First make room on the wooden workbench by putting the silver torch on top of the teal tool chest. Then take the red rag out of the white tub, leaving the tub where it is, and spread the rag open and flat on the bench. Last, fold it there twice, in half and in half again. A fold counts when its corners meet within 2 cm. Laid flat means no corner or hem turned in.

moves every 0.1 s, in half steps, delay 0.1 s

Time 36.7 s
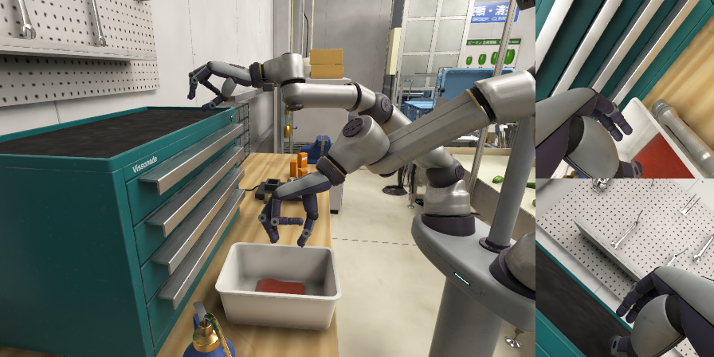C519 R456514458429570506429430493039t516523637i525578638m505578638r489530588 L511582395488595472597504474036t517475637i525423638m505422638r489469588

R553468491501500496500t500497500 L497494508490526487500t500490498i500505499m500505499r500501498
R565492488499502494500 L495496509490526490500t500498500i500502500m500502500r500501500
R576502491499500492500 L498496509490524490500t500493499i500505499m500504499r500501499
R588512485501498488500 L497496508490528487500t500502500i500499500m500500501r500500501
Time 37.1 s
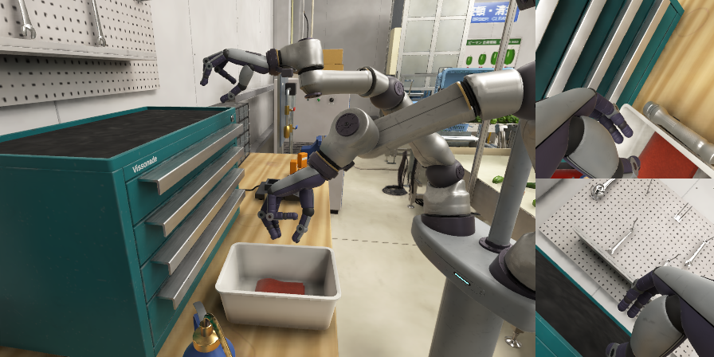C519 R470510456432573507427432493046t516520637i525583638m506583638r489530588 L510581397491594468590494456027t517470636i524426638m505426637r489470588

R591522487502494484500 L497496510490530487500t500502500
R583536491506486479500 L498498509493532489500
R567548499510480475500 L498498509495534491500
R550554501511476473500 L498500509495536494500
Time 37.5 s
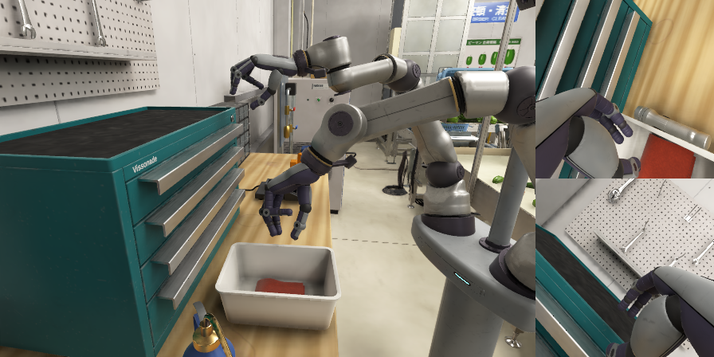C519 R488517455442581505419443483046t516520637i525583638m505583638r489530588 L510580399490593465576484437030t517471636i525425638m506425638r489470588

R535554504511476473500 L499500507496536495500
R523554506511476473500 L499502504498534496500
R517554508510476475500 L498502506501534498500
R515554509510476475500 L498504506504536498500
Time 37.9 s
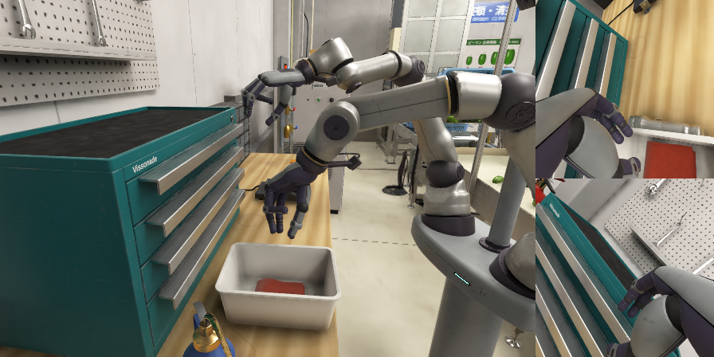C519 R495530456458591502415461464046t516520637i525583638m505583638r489530588 L509580401483593468556482419030t517471636i525425638m506425638r489470588

R515556509510474477500 L499504504506534499500
R515558507510472477500 L500504503506534502500
R517558508509472479500 L499506504508534503500
R517562508508470481500 L499506504510534503500
